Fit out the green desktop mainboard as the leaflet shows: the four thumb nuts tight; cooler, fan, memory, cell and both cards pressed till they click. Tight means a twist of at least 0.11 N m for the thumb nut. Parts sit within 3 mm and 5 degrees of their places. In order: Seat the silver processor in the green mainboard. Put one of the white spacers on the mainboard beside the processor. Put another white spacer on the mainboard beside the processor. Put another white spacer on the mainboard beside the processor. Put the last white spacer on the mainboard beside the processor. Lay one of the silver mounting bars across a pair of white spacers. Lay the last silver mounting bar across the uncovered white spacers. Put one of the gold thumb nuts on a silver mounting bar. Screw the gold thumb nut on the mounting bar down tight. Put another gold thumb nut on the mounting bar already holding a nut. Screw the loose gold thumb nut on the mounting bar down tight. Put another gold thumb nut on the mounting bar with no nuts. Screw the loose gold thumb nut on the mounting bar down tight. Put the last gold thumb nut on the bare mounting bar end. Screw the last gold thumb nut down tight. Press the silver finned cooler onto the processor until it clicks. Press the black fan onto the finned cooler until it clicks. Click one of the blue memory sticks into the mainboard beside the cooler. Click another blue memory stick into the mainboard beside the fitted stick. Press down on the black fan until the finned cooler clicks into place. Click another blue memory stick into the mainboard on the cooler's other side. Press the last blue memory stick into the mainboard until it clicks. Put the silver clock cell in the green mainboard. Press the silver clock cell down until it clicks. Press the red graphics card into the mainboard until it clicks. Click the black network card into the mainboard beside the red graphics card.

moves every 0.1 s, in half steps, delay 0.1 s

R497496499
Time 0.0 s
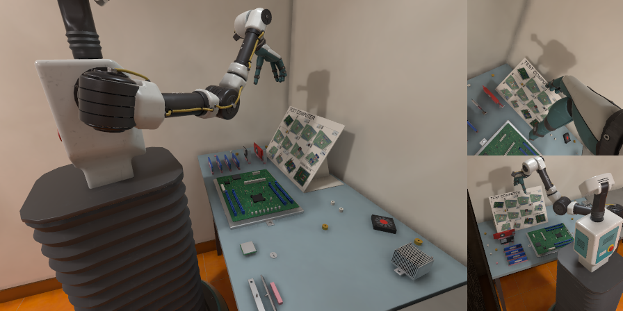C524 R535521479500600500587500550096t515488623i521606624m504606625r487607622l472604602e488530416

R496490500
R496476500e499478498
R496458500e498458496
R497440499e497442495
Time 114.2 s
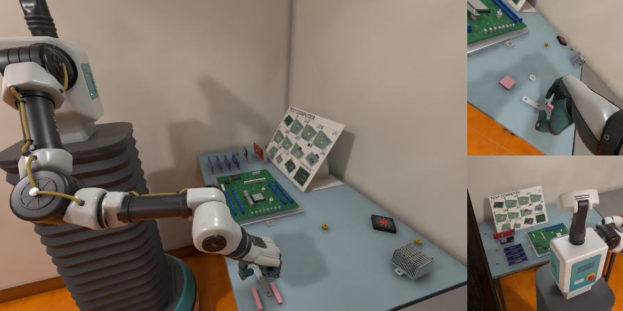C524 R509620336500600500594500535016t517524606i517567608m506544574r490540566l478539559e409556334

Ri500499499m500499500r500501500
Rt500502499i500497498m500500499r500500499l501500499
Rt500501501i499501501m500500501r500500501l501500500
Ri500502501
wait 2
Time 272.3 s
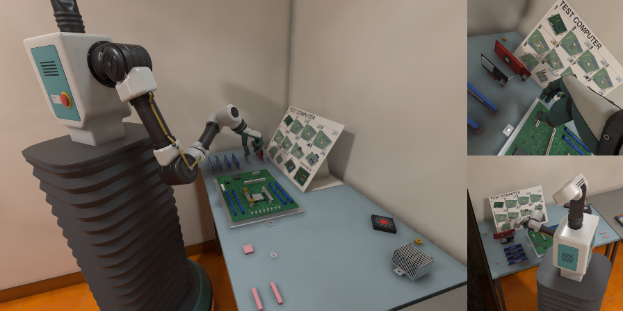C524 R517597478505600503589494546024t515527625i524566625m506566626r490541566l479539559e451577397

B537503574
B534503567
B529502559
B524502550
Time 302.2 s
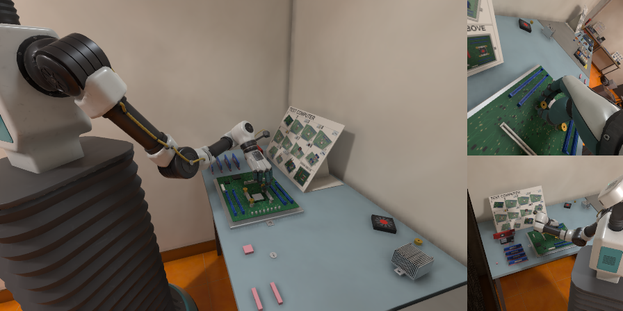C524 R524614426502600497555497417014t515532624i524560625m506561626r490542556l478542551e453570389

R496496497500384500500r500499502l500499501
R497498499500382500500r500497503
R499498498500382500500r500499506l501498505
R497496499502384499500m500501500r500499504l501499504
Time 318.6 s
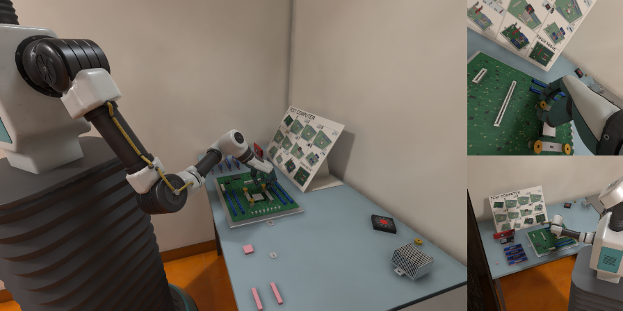C524 R523614425503600500599497512020t515529624i524565626m506564625r490541561l479540555e450575360

R498496501503382501500r500500502l500499503
R498496501503390501500r500500502
R498496501503402501500r500500502
R500496500503412501500r500500502l501500501
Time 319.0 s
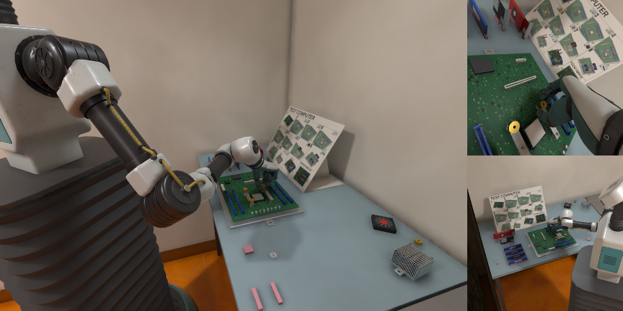C524 R523614425503600502564497577021t515529624i524565626m507565625r490540564l478539559e463564338

R500496500501418502500r500500502
R501496502501422502500
R501496502501424502500
R503496501501422502500
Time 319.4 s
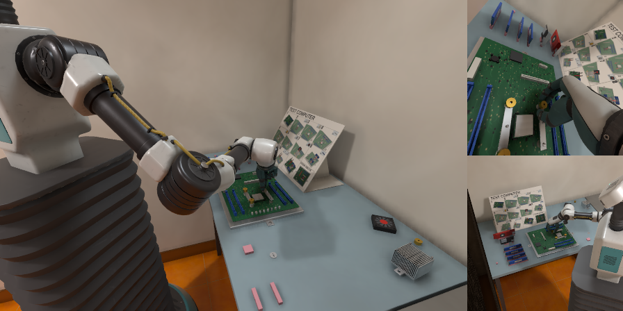C524 R523614425501600503514497599021t515529624i524565626m507565625r490540566l479539559e474553335

R501494502501418502500
R501494502501416502500
R499496503501406502500
R499496503501400502500
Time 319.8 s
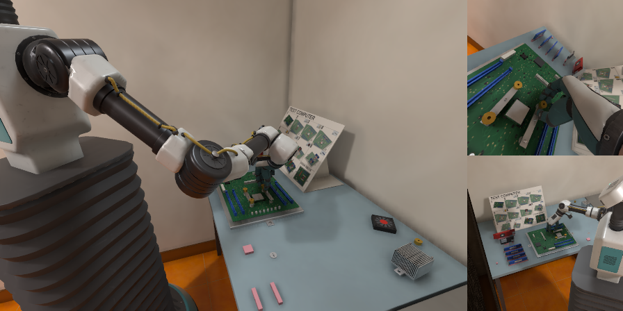C524 R524614425500600503460497592020t515529624i524565626m507565625r490540566l479539559e480552346

R495494504499426503500
R495494503499464503500
hold
hold
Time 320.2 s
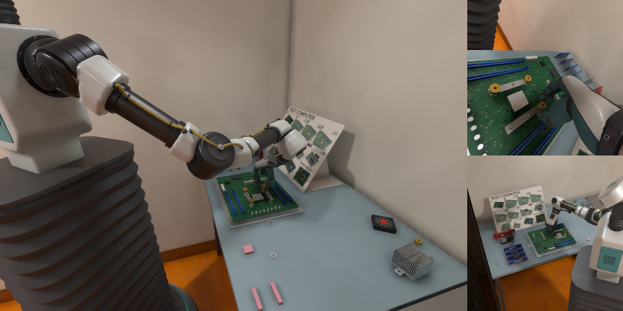C524 R524614426498600503426496568020t515530624i524565626m507565625r490540566l479539559e482553364

hold
hold
R496496502500502500500t500504501i500494500m500495500
hold
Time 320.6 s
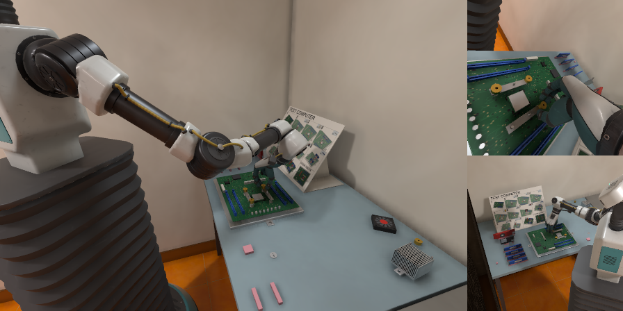C524 R524614425497600503426496568020t515530624i524564626m507565625r490540566l479539559e482553365

R497498499500504500500t500505500i500493500m500495500
R497498499500514500500t500500499i500493500m500494500
R499498498500548500500i500498499m500494500
R498498496499582498500t500507498i499496498m500498498
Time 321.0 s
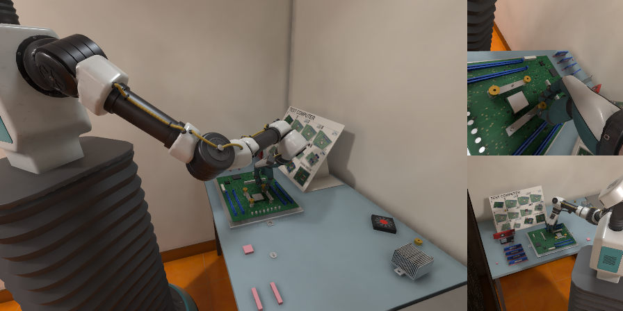C524 R524614426497600503431496573012t515531625i525558627m507558626r490540566l479539559e482553363

R497498495499596498500t501515496i498495497m499498497r500500498l500501498
R496496495500590500500t502518495i498491497m499494496r500500497l500500497
R496496500503586501500m499491496
R496496502502582499500i498490497r500500497l501500498
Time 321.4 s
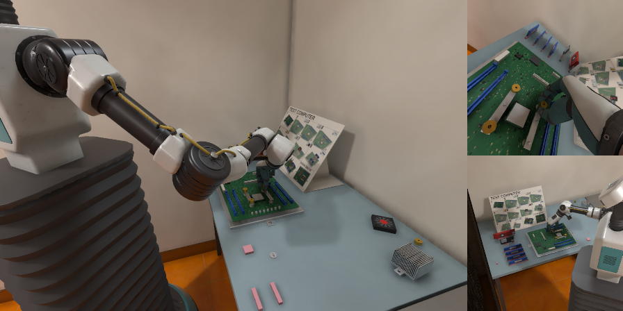C524 R524614425499600502484497599008t514536624i525558626m506560625r490540563l479539557e479551343

R496496502502580499500r500500497l501501498
R496494502502578499500t504514496l501501498
R496494502502582499500r500500497l500500498
R496496502499584498500
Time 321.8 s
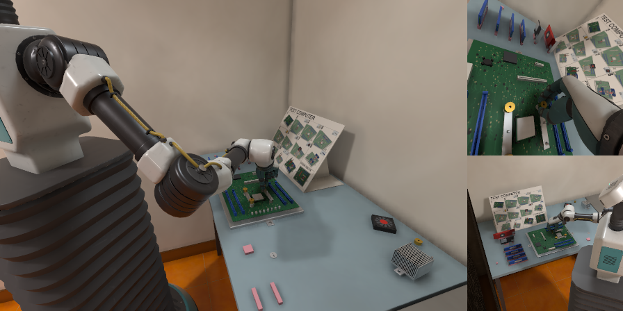C524 R523614425500600503537497593008t514535624i525557626m506559625r491540560l479540555e473554334

R497496504499590498500i497490496r500501497l500500498
R497496504499604498500
R497496504499612498500
R499496503497618499500r499501499l500501499
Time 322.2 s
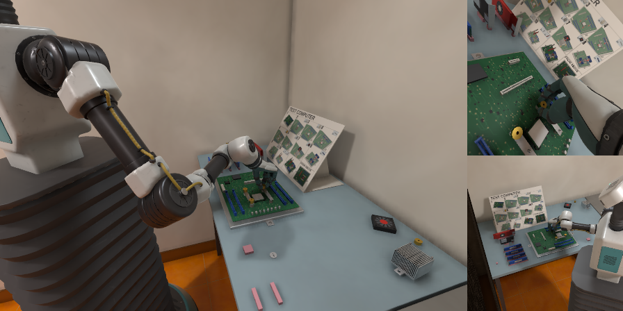C524 R523614425502600503585497553008t515535624i524558626m506558625r491541557l479540552e460566340

R499496503497616499500
R498496501497616499500
R498496501497618499500m500493497r500501499l500501499
R498496501498616501500
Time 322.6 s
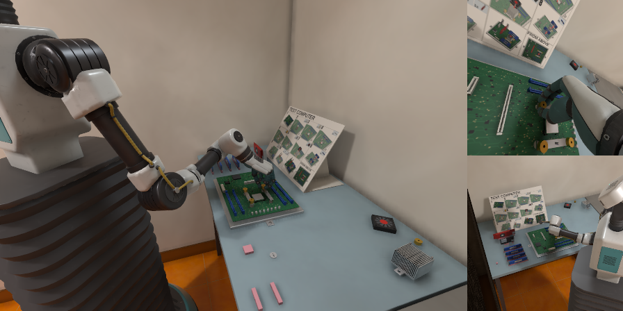C524 R523614426503600501597497478008t515535624i524557626m506558625r490542557l479541552e449576364

R498496501498616501500
R498496501498616501500
R498494501496596500500t502509497i499495498m500496498
R498494501498554501500t500501500i500499500m500499500
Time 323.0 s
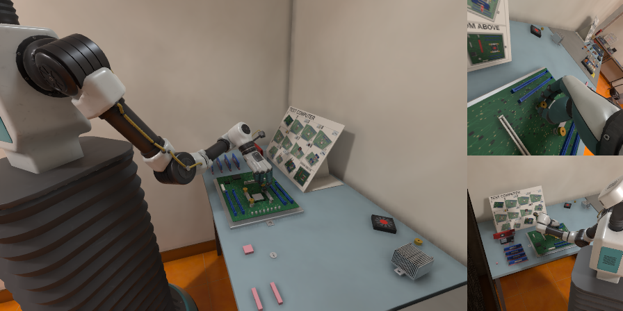C524 R524614426502600498553497416008t515535625i524557626m506558625r490543556l478542551e452571387

R497494499500496500500t500498500i500502500m500502500
R496496497502438499500t500496500i500504500m500504500
R496496497500400500500t501494499i500507499m500506499r500499502l500499501
R496496497500386500500i499506500m500506500r500499504l500498504
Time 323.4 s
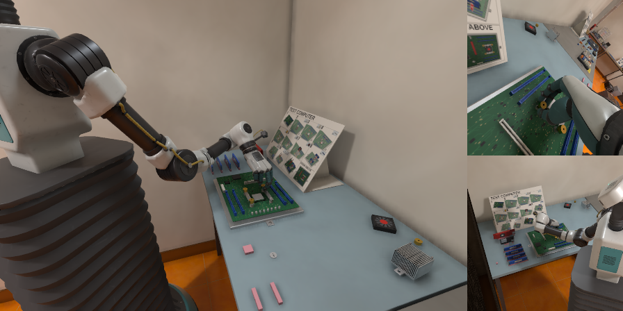C524 R523614426502600498563497422015t515532625i524561626m506562625r490542556l478542551e453570389

R497496499500384500500t500498500i499503500m500502500l500499503
R497498499502384499500r500499506l501499505
R497496499502382499500
R497496499502382499500t500501500r500499505l500500503
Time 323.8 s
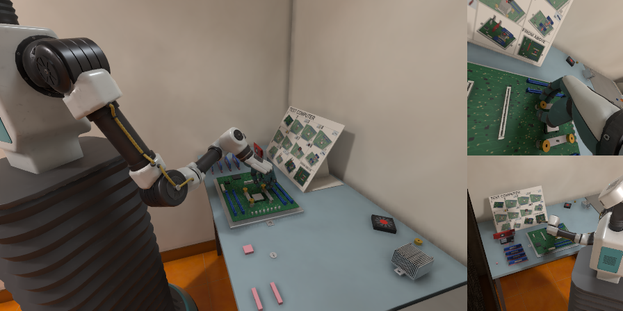C524 R523614425503600499599497488022t515528624i523565626m506565625r490541562l479540556e449576367

R497496499502382499500r500500502l500500502
R497496499503384501500r500500502
R498496501503388501500
R500496500503400501500l500500501
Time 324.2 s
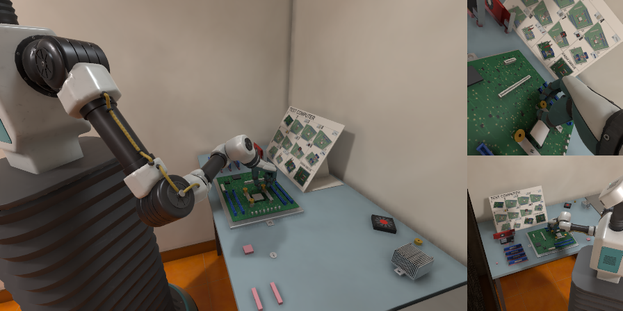C524 R523614425503600501578497562021t515529624i523565626m506565625r490540566l478540559e458569343

R500496500503412501500
R500496500503418501500
R501496502501420502500
R501496502501422502500
